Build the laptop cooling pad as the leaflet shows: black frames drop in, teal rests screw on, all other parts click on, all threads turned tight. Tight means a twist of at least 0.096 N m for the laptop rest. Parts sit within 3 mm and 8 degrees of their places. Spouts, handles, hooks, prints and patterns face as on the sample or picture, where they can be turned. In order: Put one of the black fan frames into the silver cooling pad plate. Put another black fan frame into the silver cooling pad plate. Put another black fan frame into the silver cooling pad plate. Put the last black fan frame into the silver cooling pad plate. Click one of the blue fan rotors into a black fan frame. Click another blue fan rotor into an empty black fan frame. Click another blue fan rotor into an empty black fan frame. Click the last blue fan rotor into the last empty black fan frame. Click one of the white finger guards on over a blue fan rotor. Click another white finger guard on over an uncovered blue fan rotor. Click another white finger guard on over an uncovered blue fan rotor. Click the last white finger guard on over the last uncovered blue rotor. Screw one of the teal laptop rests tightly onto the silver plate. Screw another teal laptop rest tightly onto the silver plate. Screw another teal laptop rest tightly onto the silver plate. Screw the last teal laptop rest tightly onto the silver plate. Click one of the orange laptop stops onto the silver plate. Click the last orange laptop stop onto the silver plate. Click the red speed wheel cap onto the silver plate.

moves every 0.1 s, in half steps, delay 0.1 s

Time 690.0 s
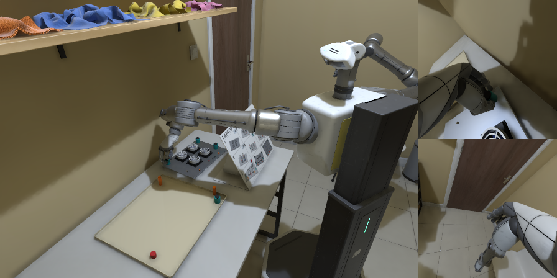C529 R697614623500600500455500589104t509490633i525612635m507613635r489613631e762615551 L435694543500600500561500579023t515469634i526430635m507430635r489456571e474604490

L500498498500556500500t501484496i499508498m499509497
L500498498502574500500t501486496i499508498r500500497e492466452
L500498498502586500500t501484496i499508498m500508497r500500497
L500498498500590500500t501484496r500500497
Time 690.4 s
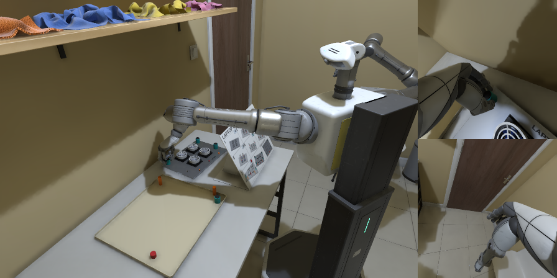C529 R697614623500600500455500589104t509490633i525612635m507613635r489613631e762615551 L435694543500600500587500549019t516468634i525432635m506432635r489456568e473599482

L500498498500590500500t501484496r500499497
L500498498502590500500t501484495m500508497r500499497
L500500498502590498500t501484495r500499497
L500500498500586498500t501484495r500499497
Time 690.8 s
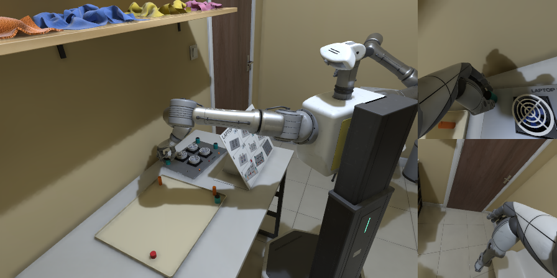C529 R697614623500600500455500589104t509490633i525612635m507613635r489613631e762615551 L435694543500600499598500482019t516468634i525433635m506432635r489455564e471594467

L502500498502582498500t501484495
L502500498502570498500t500485495r500499498
L500500500502558498500t500485496
L498498500504538500500t500485496r500499499
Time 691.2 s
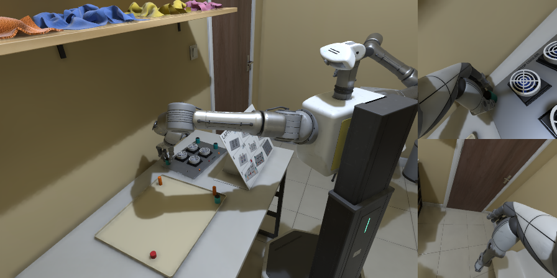C529 R697614623500600500455500589104t509490633i525612635m507613635r489613631e762615551 L435694543500600499570499429019t516467634i525432635m506432635r489454561e472594456

L498498500504516500500t500484495
Lt500483495
Lt500484495
L500498500500500500500t500484496i499506498m500507498
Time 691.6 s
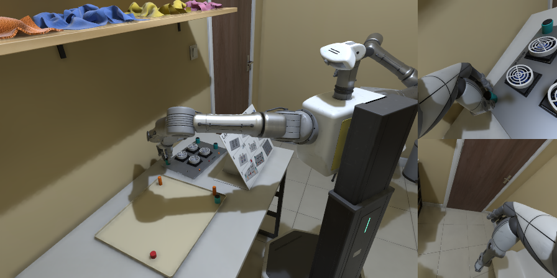C529 R697614623500600500455500589104t509490633i525612635m507613635r489613631e762615551 L435694543500600500556500417019t515468634i525433635m506433635r489453560e471596453

Lt500492498i500503499m500503499
Lt500501500i500499500m500500499
Lm500499500
L500500498
